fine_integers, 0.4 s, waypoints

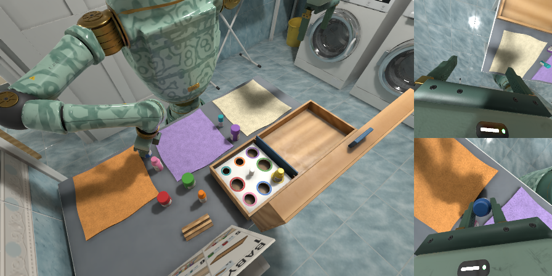R 306 -311 855, -26 -32 -91, -76 64 -1, 33. L 387 386 1072, 0 0 -100, 0 -100 0, 110. Base. Camera 771 -288 1422, -52 27 -81, 56 83 -8
30605,-31127,85528,11563,-24919,2571,3307,38662,38555,107181,-31416,-16,43,11000,0,0,0

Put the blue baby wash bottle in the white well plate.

31672,-30440,91315,11990,-24692,2708,2312,38657,38578,107178,-31416,-15,41,11000,3,7,0
